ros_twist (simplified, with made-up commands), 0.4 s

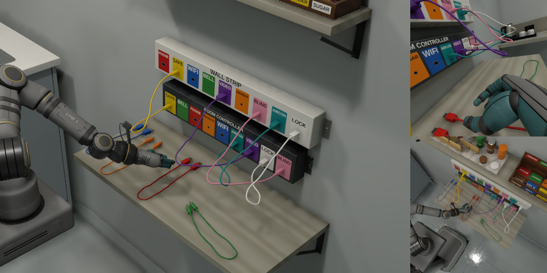R 518 -100 75, 87 5 -50, 6 -100 0, 13, tips 13 22 104, 13 57 105, 5 37 63. Base. Camera -462 -1205 1139, 60 58 -55, 71 -70 3

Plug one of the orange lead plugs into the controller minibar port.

twist: {linear: {x: 0.048, y: 0.224, z: -0.052}, angular: {x: 0.00, y: 0.01, z: 0.15}}
gripper: {position: 0.012}
thumb: {thumb_x: 0.000, thumb_y: 0.000, thumb_z: 0.000}
index: {index_x: 0.000, index_y: 0.000, index_z: 0.000}
middle: {middle_x: 0.000, middle_y: 0.000, middle_z: 0.000}
cmd_vel: {linear: {x: 0.000, y: 0.000}, angular: {z: 0.000}}
